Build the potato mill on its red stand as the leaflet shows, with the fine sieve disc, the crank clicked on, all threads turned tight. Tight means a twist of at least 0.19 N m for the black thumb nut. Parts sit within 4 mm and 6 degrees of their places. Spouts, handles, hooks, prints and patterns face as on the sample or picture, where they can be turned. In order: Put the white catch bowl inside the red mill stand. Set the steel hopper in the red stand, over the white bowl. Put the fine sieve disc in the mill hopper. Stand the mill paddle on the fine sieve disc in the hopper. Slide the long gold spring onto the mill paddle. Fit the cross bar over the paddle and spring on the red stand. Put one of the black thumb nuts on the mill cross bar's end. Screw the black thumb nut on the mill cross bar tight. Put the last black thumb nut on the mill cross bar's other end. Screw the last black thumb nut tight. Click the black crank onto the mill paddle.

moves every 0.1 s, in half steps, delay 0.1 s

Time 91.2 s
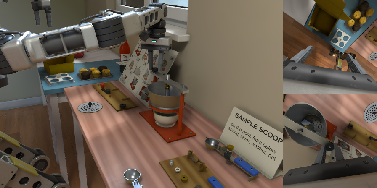C522 R516573490500600500411500545026e480526428 L369549602500600500575500434110e306507569

R498498500500612500500
R498498500500610500500e498490502
R498498500500610500500
R498498500500610500500
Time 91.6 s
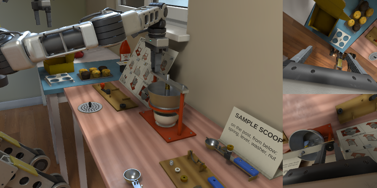C522 R516573490500600500472500596026e479525428 L369549602500600500575500434110e306507569

R498498500500612500500
R498498500500612500500
R498498500500610500500
R498498502500610500500e496488500
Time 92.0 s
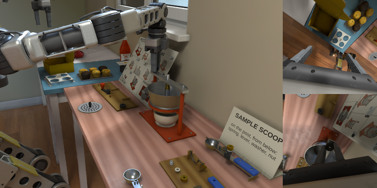C522 R516573490500600500552500585026e479524428 L369549602500600500575500434110e306507570

R498498502500612500500
R498498502500608500500
R498498502500586500500
R498498502500558500512
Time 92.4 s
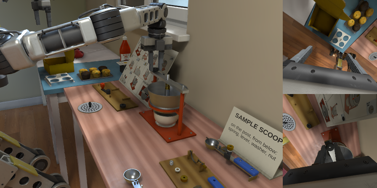C522 R516573490500600500597500523026e479522428 L369549602500600500575500434110e306507570

R498498502500530500500
hold
R502502498500502500500
R502500498500498500500
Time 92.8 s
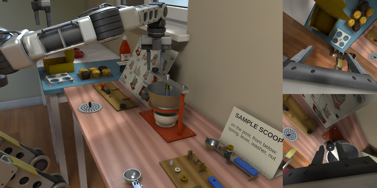C522 R516573490500600500600500504038e479522428 L369549602500600500575500434110e306507570

R500500498500480500500
R500500500500456500500
R500502500500426500500
R500500500500402500500
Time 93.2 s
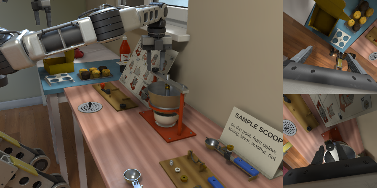C522 R516573490500600500597500526038e479522428 L369549602500600500575500434110e306507570

R500500500500392500500
R500500500500390500500e500502500
R500500500500390500500
R500498500500388500500
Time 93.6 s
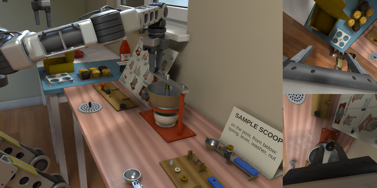C522 R516573490500600500549500587038e479523428 L369549602500600500575500434110e306507570

R500500500500388500500
R500500500500390500500
R500500500500390500500
R500500500500388500500
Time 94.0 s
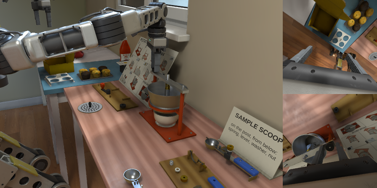C522 R516573490500600500470500595038e479525428 L369549602500600500575500434110e306507569

R500502500500388500500e500502498
R500500500502390500500
R500498500502390500500
R500500500500388500500
